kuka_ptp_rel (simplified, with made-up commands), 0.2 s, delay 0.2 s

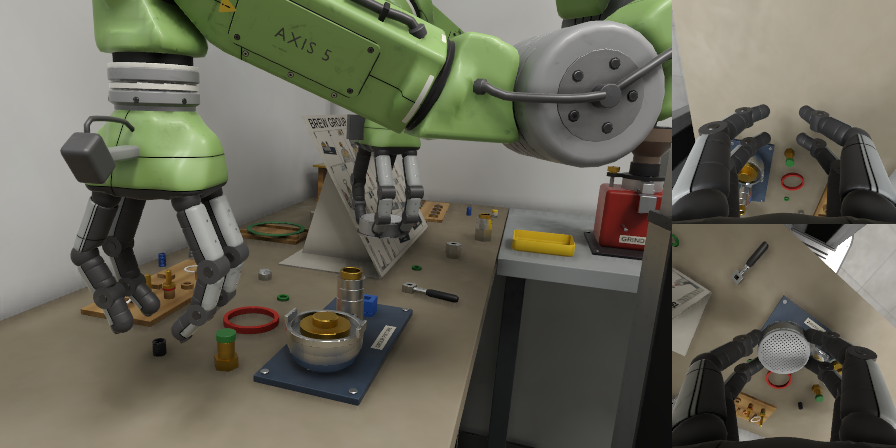R joints -33 -46 71 93 105 165 25, 309 -51 140, 0 0 -100, -38 92 0, 45, tips 19 -31 147, 18 30 146, -18 31 146, -18 -32 146. L joints 11 -20 71 61 120 148 -77, 467 271 130, 0 0 -100, 100 -10 0, 32, tips 18 24 146, 18 -24 147, -18 -24 146, -18 24 147. Torso joints 796. Base. Camera 304 630 287, 9 -97 -22, -99 -10 3

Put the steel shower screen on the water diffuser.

R: PTP_REL {A1 -3.15, A2 7.70, A3 -3.04, A4 -4.04, A5 0.08, A6 -0.25, A7 11.58}
R: GRIP(30.1)
L: PTP_REL {A1 -0.02, A2 -0.19, A3 0.13, A4 0.12, A5 -0.06, A6 0.06, A7 -0.03}
